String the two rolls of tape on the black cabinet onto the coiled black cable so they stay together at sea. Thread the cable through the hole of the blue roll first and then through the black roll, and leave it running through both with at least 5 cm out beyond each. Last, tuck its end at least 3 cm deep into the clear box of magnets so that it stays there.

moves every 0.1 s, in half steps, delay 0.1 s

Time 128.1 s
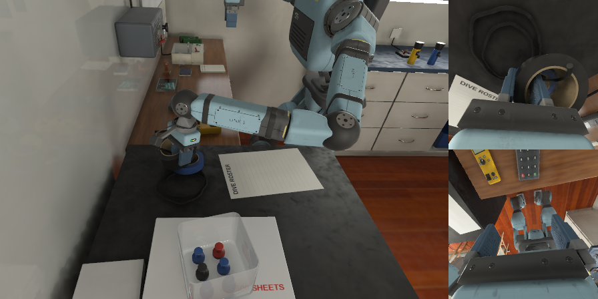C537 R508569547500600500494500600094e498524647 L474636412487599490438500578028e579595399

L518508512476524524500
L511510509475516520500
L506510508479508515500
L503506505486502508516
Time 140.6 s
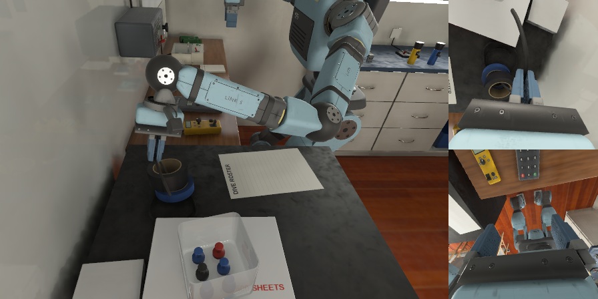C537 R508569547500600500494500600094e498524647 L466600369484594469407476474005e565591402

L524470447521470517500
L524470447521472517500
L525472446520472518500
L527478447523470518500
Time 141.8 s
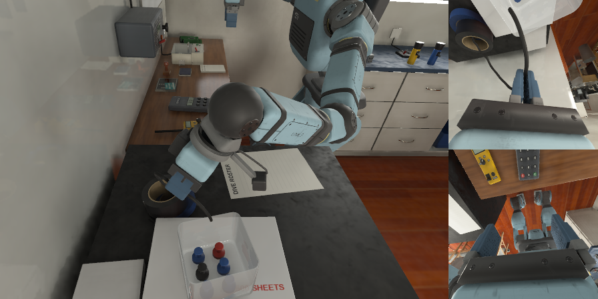C537 R508569547500600500494500600094e498524647 L485589334449586500475485404005e573590399

L526496460523468518500
L518496473516478513500
L508498487509488506500
L502498496
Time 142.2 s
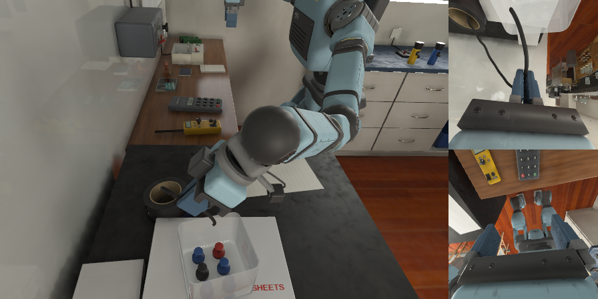C537 R508569547500600500494500600094e498524647 L490589326439579502497500400005e574591398

hold
hold
L497510502
L496524505
L494534509
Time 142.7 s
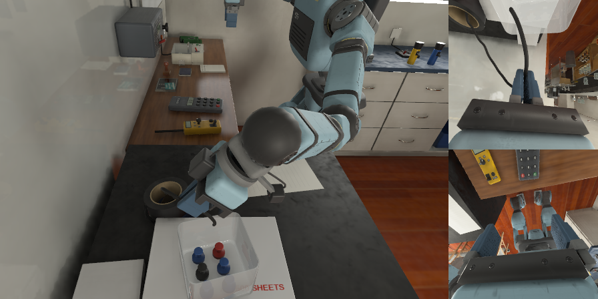C537 R508569547500600500494500600094e498524647 L489589326439579502497500400005e574591398

L492540510
L492546510
L492544510
L492544513
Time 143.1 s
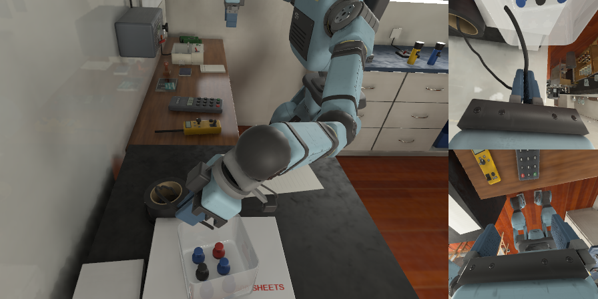C537 R508569547500600500494500600094e498524647 L488598328439579501498500400005e575596400

L491542511
L494536509
L496528508500500500540
L498516504500500500540
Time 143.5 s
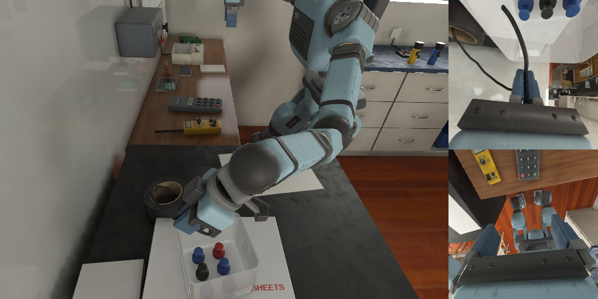C537 R508569547500600500494500600094e498524647 L486607331439579502497500400005e576601403

L500504500500500500540
L500500500500500500527
hold
hold
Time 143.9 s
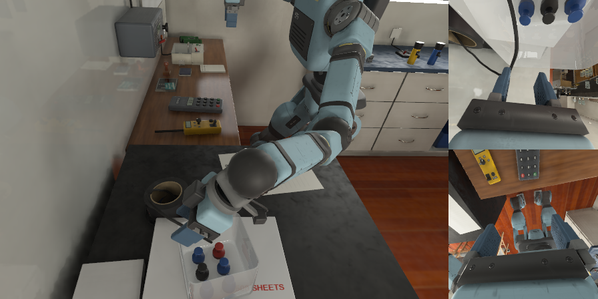C537 R508569547500600500494500600094e498524647 L486609331439579501497500400048e576602404

hold
hold
L507488500
L517476500
L531460503
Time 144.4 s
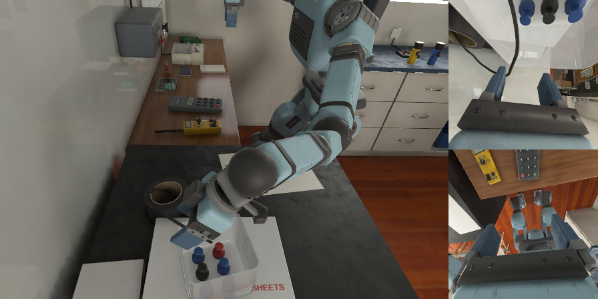C537 R508569547500600500494500600094e498524647 L486609331439579502497500400060e576602403

L543448506500500497509e534494486
L550440516501500487500
L553436527500500476517
L553438534499500471500
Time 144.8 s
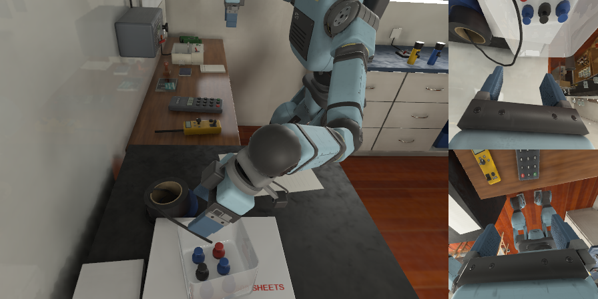C537 R508569547500600500494500600094e498524647 L495598333442581501498500400069e583601401

L550442533501500473503
L537458525501502480500
L523474516501502487500
L512488506500500493500
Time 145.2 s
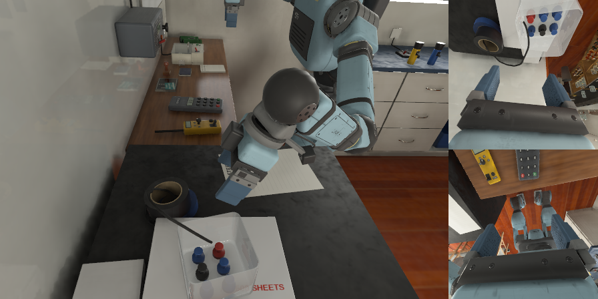C537 R508569547500600500494500600094e498524647 L506585339458591501497500400080e588596397

hold
hold
hold
hold
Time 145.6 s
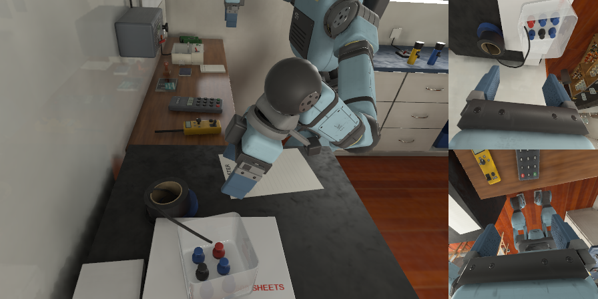C537 R508569547500600500494500600094e498524647 L507584340461592501497500400080e588595396

hold
hold
hold
hold
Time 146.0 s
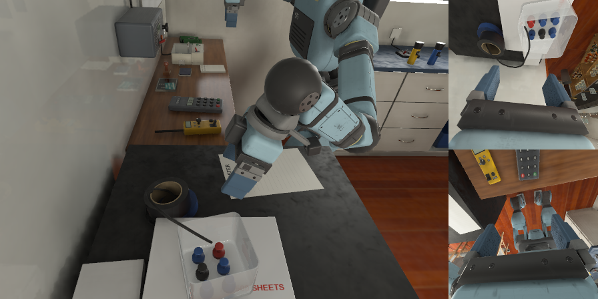C537 R508569547500600500494500600094e498524647 L507584340461592501497500400080e588595396

hold
